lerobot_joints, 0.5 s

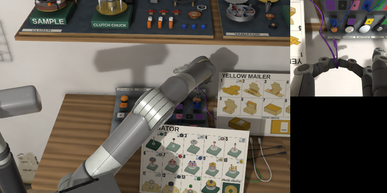R joints 96 41 43 79 -5 38 -143, 459 -671 1122, 63 -31 -71, 48 88 5, 0, tips 0 -11 158, 30 103 174, 0 6 160, -30 95 176. Torso joints 755. Base. Camera -694 62 2160, 71 -29 -64, -40 -92 -2
{"j1.pos": 96.1, "j2.pos": 40.7, "j3.pos": 42.8, "j4.pos": 79.4, "j5.pos": -4.7, "j6.pos": 38.3, "j7.pos": -143.1, "grip.pos": 0, "thumb_x.pos": 0.0, "thumb_y.pos": -11.2, "thumb_z.pos": 158.4, "index_x.pos": 30.3, "index_y.pos": 102.7, "index_z.pos": 173.6, "middle_x.pos": 0.0, "middle_y.pos": 6.1, "middle_z.pos": 159.8, "ring_x.pos": -30.3, "ring_y.pos": 94.6, "ring_z.pos": 176.0, "t1.pos": 754.6, "forward.pos": 0.0, "left.pos": 0.0, "turn_left.pos": 0.0}

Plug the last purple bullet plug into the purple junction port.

{"j1.pos": 101.8, "j2.pos": 29.5, "j3.pos": 45.2, "j4.pos": 92.8, "j5.pos": 6.9, "j6.pos": 20.5, "j7.pos": -130.1, "grip.pos": 0, "thumb_x.pos": 0.0, "thumb_y.pos": -1.3, "thumb_z.pos": 152.6, "index_x.pos": 30.3, "index_y.pos": 108.5, "index_z.pos": 169.9, "middle_x.pos": 0.0, "middle_y.pos": -8.1, "middle_z.pos": 151.3, "ring_x.pos": -30.3, "ring_y.pos": 95.3, "ring_z.pos": 176.0, "t1.pos": 754.6, "forward.pos": 0.0, "left.pos": 0.0, "turn_left.pos": 0.0}
